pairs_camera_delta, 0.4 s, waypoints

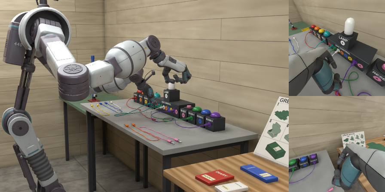R 160 -59 1768, 11 79 61, 97 4 -22, 10, tips 24 37 133, 26 80 135, 9 54 92. L 72 58 2335, 44 90 -3, -3 -1 -100, 10, tips 24 -36 133, 26 -80 135, 9 -55 93. Base. Camera 553, -1 -98 -17

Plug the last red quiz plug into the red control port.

R: position x=+0 y=+0 z=+0 grip=+1 thumb thumb_x=+0 thumb_y=+0 thumb_z=+0 index index_x=-1 index_y=+0 index_z=+0 middle middle_x=+0 middle_y=+0 middle_z=+0 | L: position x=-23 y=-2 z=-3 rotation rx=+4.8 ry=+25.4 rz=+2.5 grip=+1 thumb thumb_x=+0 thumb_y=+0 thumb_z=+0 index index_x=+0 index_y=-1 index_z=+0 middle middle_x=+0 middle_y=+0 middle_z=+0 | base forward=+0 left=+0 turn_left=+0.0
